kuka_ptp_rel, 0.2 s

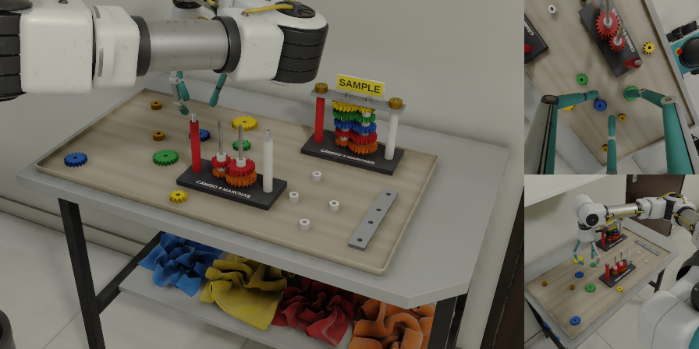R joints 82 36 -80 112 82 -96 -51, 558 -92 130, -1 0 -100, -58 82 0, 57, tips 0 -35 199, 31 17 199, -30 18 199. Torso joints 291. Base. Camera -379 -822 739, 71 43 -55, 52 -85 0

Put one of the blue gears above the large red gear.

PTP_REL {A1 -1.65, A2 -3.76, A3 -2.01, A4 -6.61, A5 -2.83, A6 2.93, A7 -3.52}
GRIP(56.9)
